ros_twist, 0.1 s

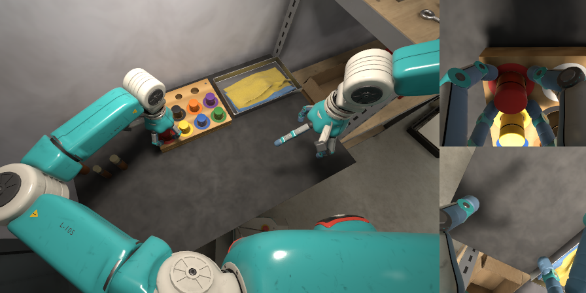R 370 1 171, 1 0 -100, 95 30 1, 92, tips 0 -53 123, 96 0 108, 0 52 123, -96 0 109. L 421 405 54, 0 -1 -100, 30 95 -1, 45, tips 0 29 123, 30 0 123, 0 -29 123, -30 0 123. Base. Camera 122 248 642, 41 -3 -91, 2 -100 4

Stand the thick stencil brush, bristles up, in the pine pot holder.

right_twist: {linear: {x: 0.000, y: 0.000, z: 0.000}, angular: {x: 0.00, y: 0.00, z: 0.00}}
right_gripper: {position: 0.092}
right_thumb: {thumb_x: 0.000, thumb_y: 0.000, thumb_z: 0.000}
right_index: {index_x: 0.000, index_y: 0.000, index_z: 0.000}
right_middle: {middle_x: 0.000, middle_y: 0.000, middle_z: 0.000}
right_ring: {ring_x: 0.000, ring_y: 0.000, ring_z: 0.000}
left_twist: {linear: {x: -0.003, y: -0.002, z: 0.028}, angular: {x: 0.00, y: 0.00, z: 0.00}}
left_gripper: {position: 0.046}
left_thumb: {thumb_x: 0.000, thumb_y: 0.000, thumb_z: 0.000}
left_index: {index_x: 0.000, index_y: 0.000, index_z: 0.000}
left_middle: {middle_x: 0.000, middle_y: 0.000, middle_z: 0.000}
left_ring: {ring_x: 0.000, ring_y: 0.000, ring_z: 0.000}
cmd_vel: {linear: {x: 0.000, y: 0.000}, angular: {z: 0.00}}
